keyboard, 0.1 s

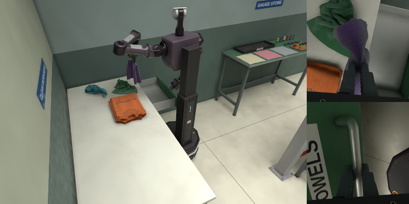R 148 1235 1869, -76 57 -31, 53 82 22, 12. L -212 785 1712, -11 98 18, 87 0 49, 8. Base. Camera 1921, -2 60 80, 100 3 0

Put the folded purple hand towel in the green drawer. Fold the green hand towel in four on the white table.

R> d2 w1 x5 L> x3
